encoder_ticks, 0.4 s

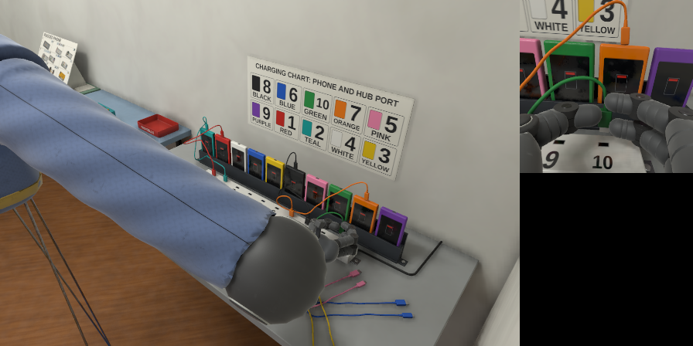R joints 49 66 -111 95 55 -18 161, 786 -512 938, 98 10 -15, 10 -99 0, 5, tips 0 -17 159, 15 7 162, -15 14 161. Torso joints 912. Base. Camera 38 -950 1661, 58 61 -54, 73 -69 1
2611,2799,787,3132,2676,1847,3884,5,0,-17,159,15,7,162,-15,14,161,912,0,0,2048

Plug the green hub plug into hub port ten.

2610,2800,783,3116,2668,1888,3902,0,0,-6,152,15,-3,155,-15,5,156,912,0,0,2048
